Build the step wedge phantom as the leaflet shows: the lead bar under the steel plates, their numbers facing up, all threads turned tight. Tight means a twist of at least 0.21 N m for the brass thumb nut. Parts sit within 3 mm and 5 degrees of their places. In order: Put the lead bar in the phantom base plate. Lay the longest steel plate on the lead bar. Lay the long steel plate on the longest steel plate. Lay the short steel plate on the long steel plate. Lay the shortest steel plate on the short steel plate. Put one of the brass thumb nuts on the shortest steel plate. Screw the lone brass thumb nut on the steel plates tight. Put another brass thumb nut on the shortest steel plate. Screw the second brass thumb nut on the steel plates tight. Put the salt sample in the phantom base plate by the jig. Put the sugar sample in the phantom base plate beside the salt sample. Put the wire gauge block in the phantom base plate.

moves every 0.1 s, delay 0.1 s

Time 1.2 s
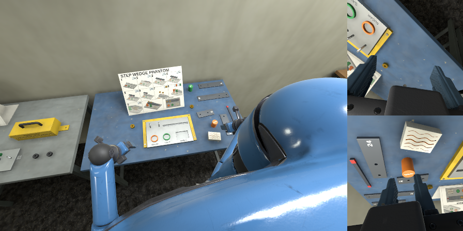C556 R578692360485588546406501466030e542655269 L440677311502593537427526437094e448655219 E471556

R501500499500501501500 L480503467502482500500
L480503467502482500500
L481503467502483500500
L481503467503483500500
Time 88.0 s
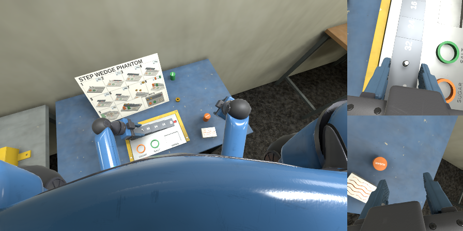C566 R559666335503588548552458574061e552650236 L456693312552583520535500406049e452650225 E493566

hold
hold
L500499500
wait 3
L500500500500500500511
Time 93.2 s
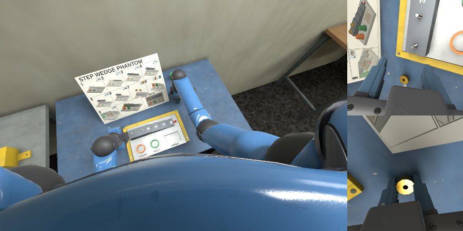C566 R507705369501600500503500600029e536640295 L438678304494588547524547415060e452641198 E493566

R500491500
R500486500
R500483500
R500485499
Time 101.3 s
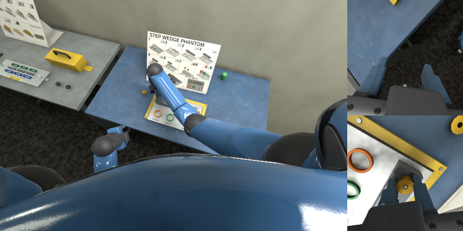C566 R478692364500600499460500592029e523634299 L438678303494588547524547415060e452641198 E493566

R501501500500543500500
R500501500499550499500
R500501500499551499500
R500501499500550500500
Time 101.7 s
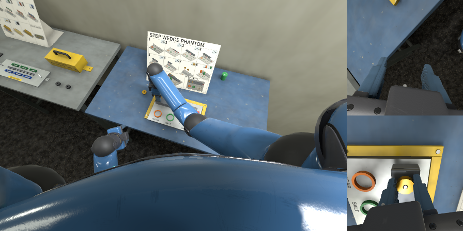C566 R478692365500600499522501598029e523634299 L438678304494588547524547415060e452641198 E493566

R500501499500550500500
R500501499499551500500
R500501499499551500500
R500501499499550500500
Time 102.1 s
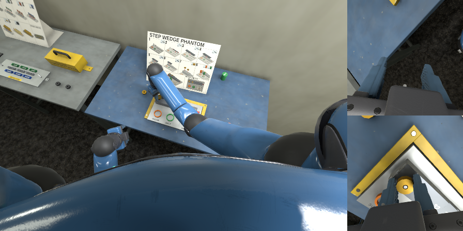C566 R478692365500600500584501554029e523634299 L438678304494588547524547415060e452641198 E493566

R500501499499550500500
R500501499499551500500
R500501499499550500500
R500501499500550500500
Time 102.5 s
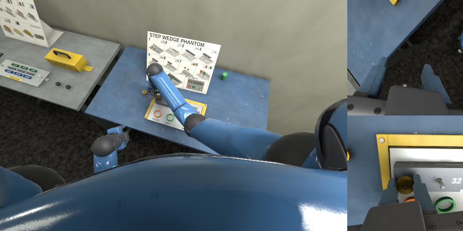C566 R478692365500600500598500479029e523634299 L438678304494588547524547415060e452641198 E493566

R500501499500551500500
R500501499499551500500
R500501499499550500500
R500501500500550500500
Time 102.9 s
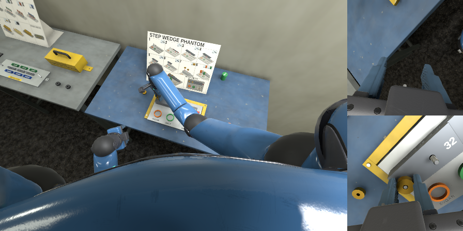C566 R478692365499600500555500416029e523634299 L438678304494588547524547415060e452641198 E493566

R500501500500551500500
R500501500499551500500
R500501500499550500500
R500501500500550500500
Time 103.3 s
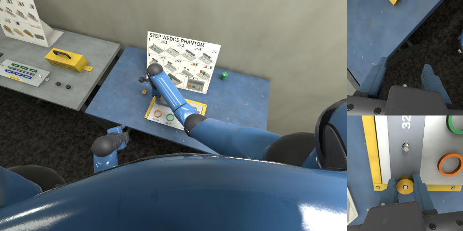C566 R478692365499600500480500402029e523635299 L438678304494588547524547415060e452641198 E493566

R500501500500547500510
R500501500499529500500
hold
R500501500500501500500
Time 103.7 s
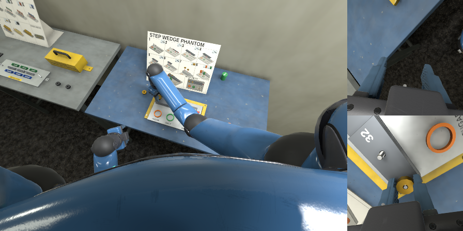C566 R478692365500600500432500427029e523635299 L438678304494588547524547415060e452641198 E493566

hold
hold
R500499500500496500500
R500499500500478500500
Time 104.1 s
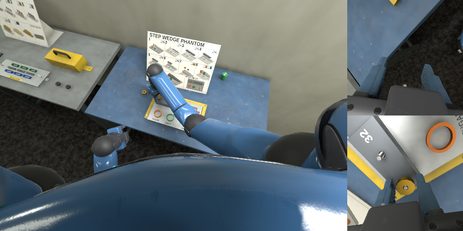C566 R478692364500600500432500426039e523635298 L438678303494588547524547415060e452641198 E493566

R500499500500458500500
R500500500500449500500
R500500500500447501500
R500500500500447501500
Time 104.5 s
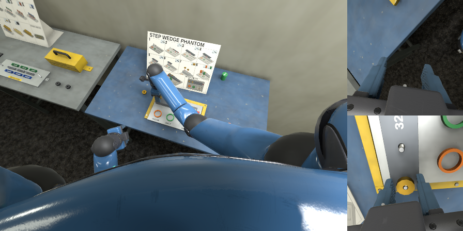C566 R478692365500600500489500401039e523634299 L438678304494588547524547415060e452641198 E493566

R500500500501448500500
R500500499501448500500
R500499499500448500500
R500499500500447500500
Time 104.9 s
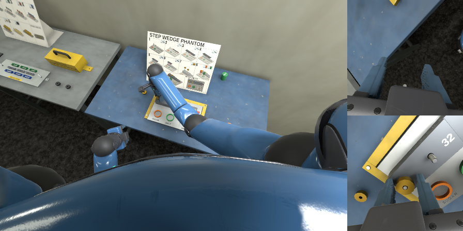C566 R478692364499600500565500424039e523635298 L438678304494588547524547415060e452641198 E493566

R500500501500447500500
R500500500500448500500
R500500500500448500500
R500500499500448500500
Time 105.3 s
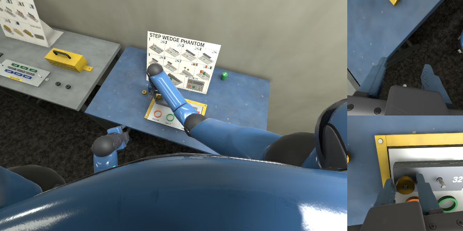C566 R478692364499600499600501495039e523634299 L438678303494588547524547415060e452641198 E493566

R500499500500448501500
R500499500500447501500
R500500500501447500500
R500500500501448500500
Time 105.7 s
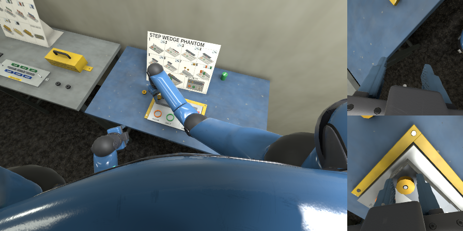C566 R478692365499600499572501569039e523634299 L438678304494588547524547415060e452641198 E493566

R500500500500448500500
R500500500500448500500
R500500500501448500500
R500500499501447500500
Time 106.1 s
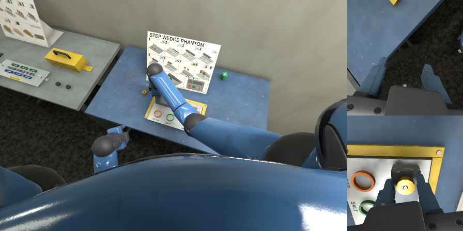C566 R478692365500600499500501600039e523634299 L438678303494588547524547415060e452641198 E493566

R500499499500447500500
R500499500500448500500
R500500500500448501500
R501500500500448501500
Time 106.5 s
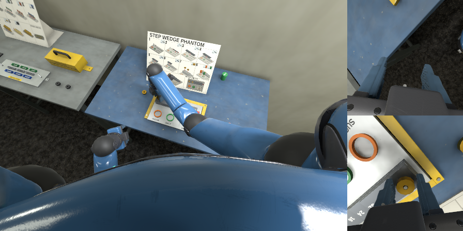C566 R478692364500600499427500568039e523634299 L438678304494588547524547415060e452641198 E493566

R501500500501448500500
R500500500501448500500
R499500500500451500477
R500499500500466500500
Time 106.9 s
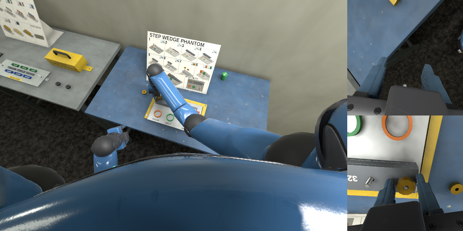C566 R478692364500600500400500495039e523635298 L438678304494588547524547415060e452641198 E493566

R500499500500483500500
R500500500500494500500
hold
hold
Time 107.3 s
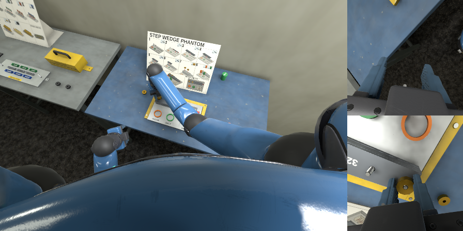C566 R478692365500600500404500471029e523634299 L438678304494588547524547415060e452641198 E493566

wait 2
R500500500500523500500
R500499500500546500500
R500499500500552500500
R500499500500553500500
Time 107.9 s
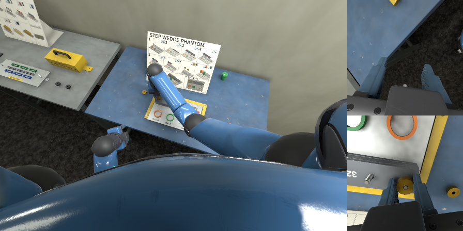C566 R478692364500600500400500505028e523634299 L438678303494588547524547415060e452641198 E493566

R500499500500553500500
R500499500500553500500
R500499500500553500500
R500499500500553500500
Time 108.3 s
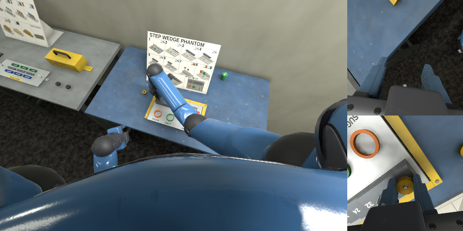C566 R478692364500600500436500577028e523634298 L438678303494588547524547415060e452641198 E493566

R500499500500553500500
R500499500500553500500
R500499500500553500500
R500499499500553500500
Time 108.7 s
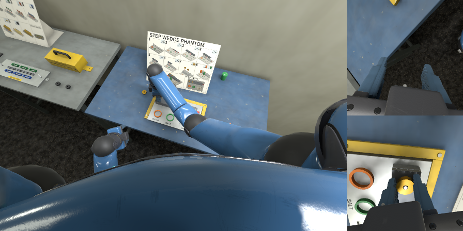C566 R478692364500600500512500599028e523635298 L438678303494588547524547415060e452641198 E493566

R500499499500553500500
R500499499499553500500
R500499499499554500500
R500499499500554500500
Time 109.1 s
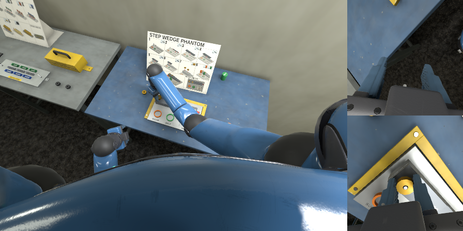C566 R478692364500600500581500559028e523634298 L438678303494588547524547415060e452641198 E493566

R500499499500553500500
R500499499499553500500
R500499499499553500500
R500499499500553500500
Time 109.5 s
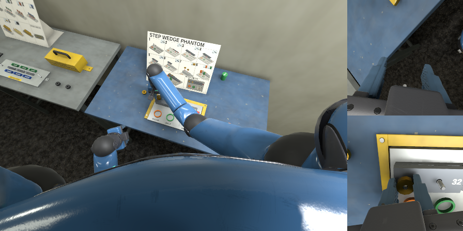C566 R478692364500600500598500480028e523634298 L438678303494588547524547415060e452641198 E493566

R500499499500553500500
R500499499500553500500
R500499499500553500500
R499499499500553500500
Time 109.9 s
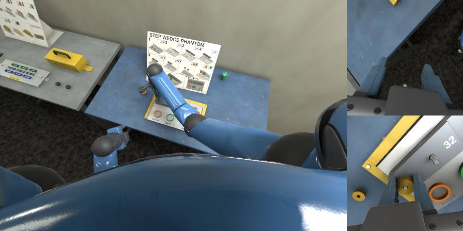C566 R478692364500600500552500415028e523634298 L438678303494588547524547415060e452641198 E493566

R499499499500553500500
R499499499500553500500
R500499500500554500500
R500499500500550500510
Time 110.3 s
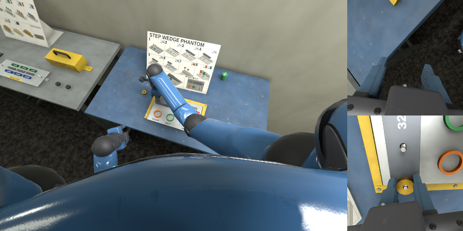C566 R478692364500600500473500404028e523634298 L438678303494588547524547415060e452641198 E493566

R500499500500530500500
R499499500500510500500
hold
hold
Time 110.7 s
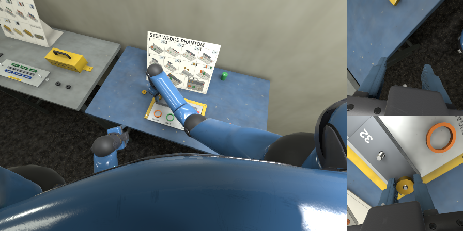C566 R478692365500600500431500427036e523634298 L438678304494588547524547415060e452641198 E493566

hold
R501500499500496500500
R501500499500477500500
R500500500500457500500
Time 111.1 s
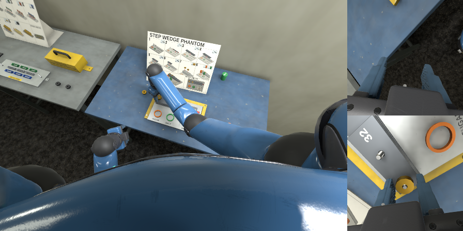C566 R478692364500600500433500425038e523635298 L438678303494588547524547415060e452641198 E493566

R500500500500449500500
R500500500500448500500
R500500500500448500500
R500499500500448500500
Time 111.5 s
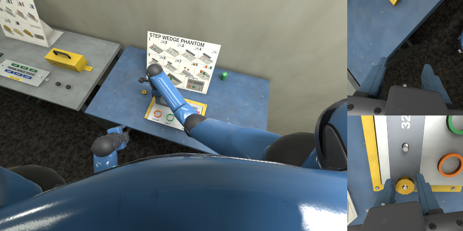C566 R478692364500600500500500400038e523634298 L438678304494588547524547415060e452641198 E493566

R500499500500447500500
R500500500500447500500
R500500500500448500500
R500500500500448500500
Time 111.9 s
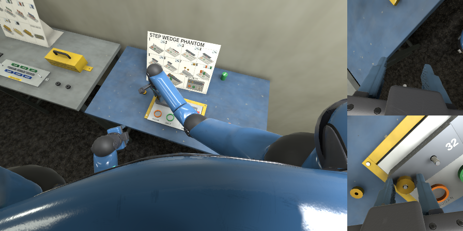C566 R478692364500600500573500431038e523634299 L438678304494588547524547415060e452641198 E493566

R500499500500448500500
R500499500500448500500
R500500500500447500500
R500500500500447500500
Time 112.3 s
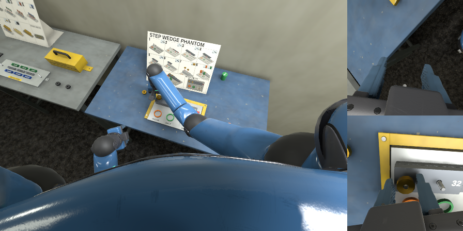C566 R478692365500600500600500505038e523634299 L438678304494588547524547415060e452641198 E493566

R500500500500448500500
R500500500500448500500
R500500500500447500500
R500499500500447500500
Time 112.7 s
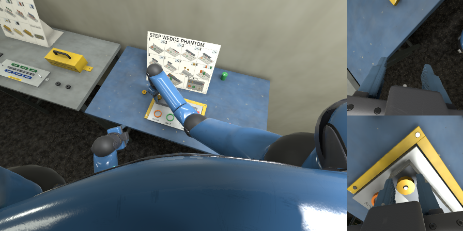C566 R478692365500600500565500576038e523634299 L438678304494588547524547415060e452641198 E493566

R501499499500448500500
R500500499500448500500
R500500500500448500500
R500499500501447500500
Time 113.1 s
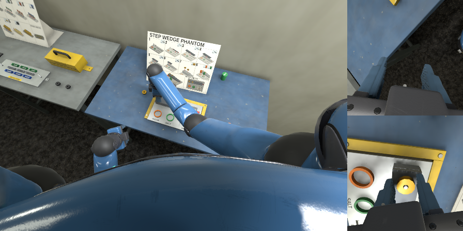C566 R478692364500600500490500599038e523634299 L438678304494588547524547415060e452641198 E493566

R500500500501447500500
R500500500500448500500
R500500500500448500500
R500500500500448500500
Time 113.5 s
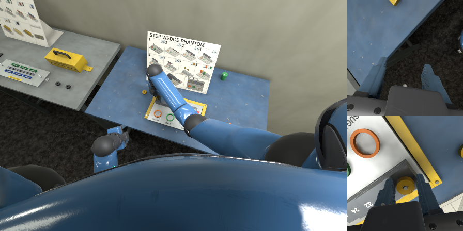C566 R478692364500600500420500561038e523635298 L438678304494588547524547415060e452641198 E493566

R500500500500448500500
R500499500500450500477
R500499500500466500500
R500500500500484500500
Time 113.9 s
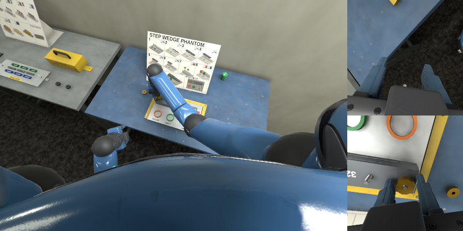C566 R478692364500600500401500486038e523634298 L438678303494588547524547415060e452641198 E493566

R500500499500494500500
hold
hold
hold
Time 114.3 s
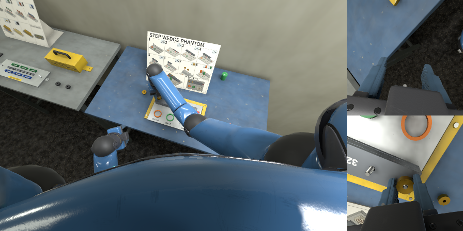C566 R478692364500600500404500471028e523634298 L438678303494588547524547415060e452641198 E493566

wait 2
R500500499500523501500
R499500499500546501500
R499500499500553500500
R499500499500553500500
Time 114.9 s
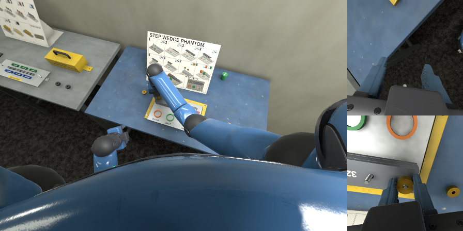C566 R478692364500600500400500505028e523635298 L438678303494588547524547415060e452641198 E493566

R499500499500553501500
R499500499500553501500
R499500499500553501500
R499500499500553501500
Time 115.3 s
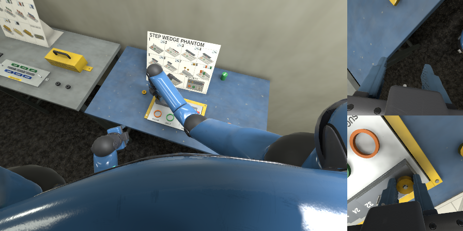C566 R478692364500600500435500576028e523635298 L438678303494588547524547415060e452641198 E493566

R499500500500554500500
R499500500500554500500
R499500500501553501500
R499500500500553500500
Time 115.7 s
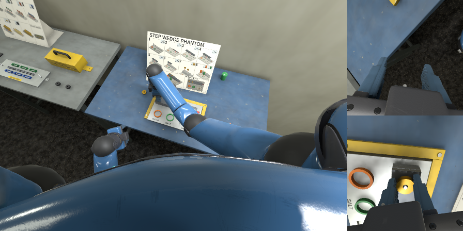C566 R478692365500600500512500599028e523634298 L438678304494588547524547415060e452641198 E493566

R499500500500554500500
R499500500501554500500
R499500500500553500500
R499500500500553500500
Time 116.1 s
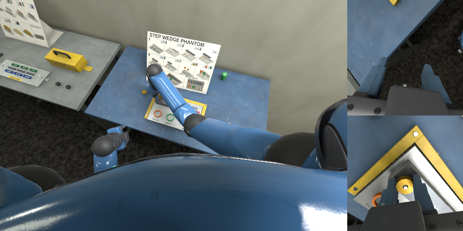C566 R478692365501600500581499558028e523634298 L438678304494588547524547415060e452641198 E493566

R499500500501553500500
R500500499501553500500
R500500499500553500500
R499500499500553500500
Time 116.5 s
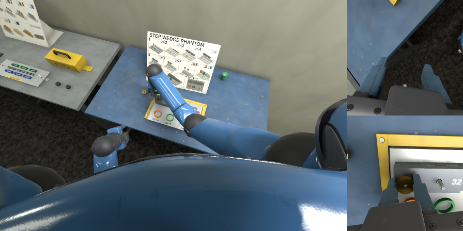C566 R478692364501600500598499480028e523634298 L438678303494588547524547415060e452641198 E493566

R499500499500553500500
R499500499500553501500
R499500499500553501500
R499500499500553500500
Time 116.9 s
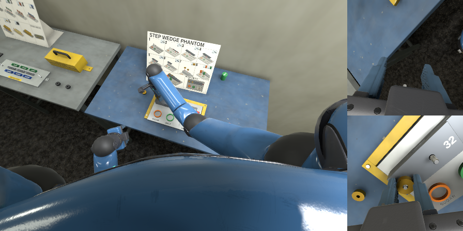C566 R478692364501600500553499415028e523634299 L438678303494588547524547415060e452641198 E493566

R499500499500554500500
R499500499500553500500
R499500499500553500500
R499500499500549500510
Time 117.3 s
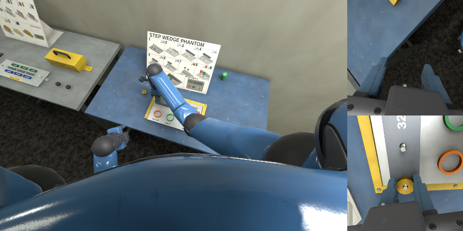C566 R478692364500600499473499404028e523634299 L438678303494588547524547415060e452641198 E493566

R499500499501530500500
R499500499501510500500
R499500499500502500500
hold
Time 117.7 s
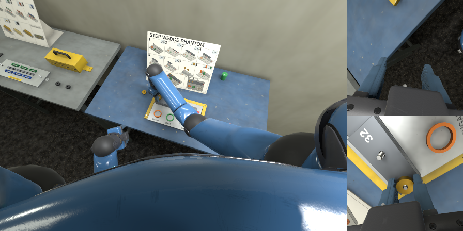C566 R478692364500600500432500427030e523634298 L438678303494588547524547415060e452641198 E493566

hold
R501500501500495500500
R501500501500477500500
R500500500500458500500
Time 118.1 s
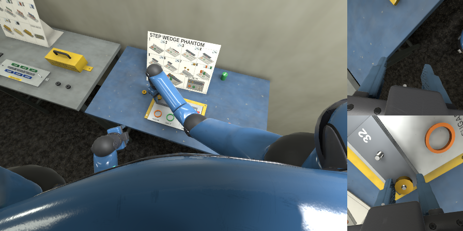C566 R478693364500600500434500425038e523634299 L438678304494588547524547415060e452641198 E493566

R500500499500449500500
R500499500500448500500
R500499500500448500500
R500500500500447500500
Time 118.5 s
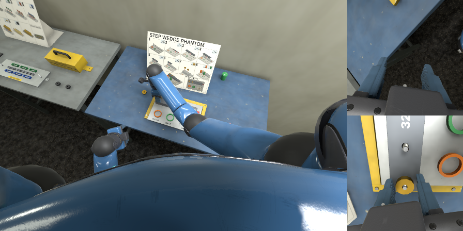C566 R478693364500600500500500400038e523634299 L438678304494588547524547415060e452641198 E493566

R501500500500447500500
R501500500500447500500
R500500500500448500500
R500500500500448500500
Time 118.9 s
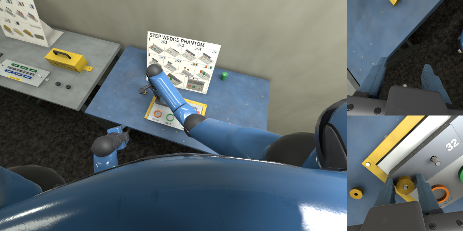C566 R478693364500600500573500432038e523634298 L438678303494588547524547415060e452641198 E493566

R500499500500447500500
R500499500500447500500
R500500500500448499500
R500500500500448499500
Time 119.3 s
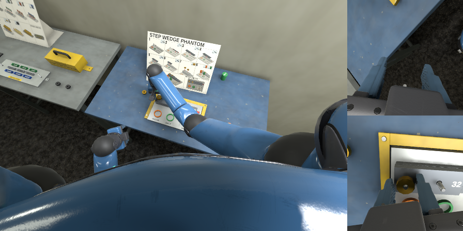C566 R478692365500600500600500506038e523635298 L438678304494588547524547415060e452641198 E493566

R500500500500447500500
R500500500500447500500
R500500500500448500500
R500499500500448500500
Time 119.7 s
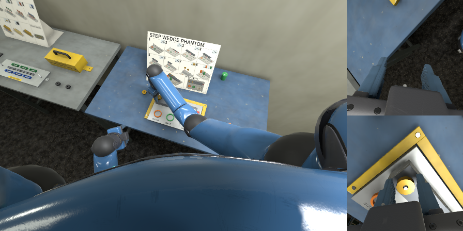C566 R478693365500600501564499576038e523635298 L438678304494588547524547415060e452641198 E493566

R500499500500448500500
R500500499500447500500
R500500499500447500500
R500500500500448500500
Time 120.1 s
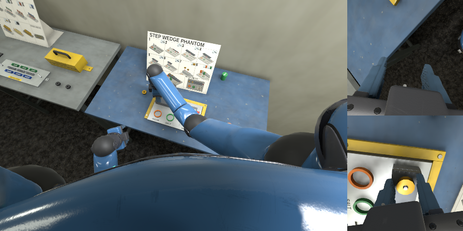C566 R478693364500600501489499599038e523635298 L438678303494588547524547415060e452641198 E493566

R500500500500448500500
R500500500500448500500
R500499500501448500500
R500499500501447500500
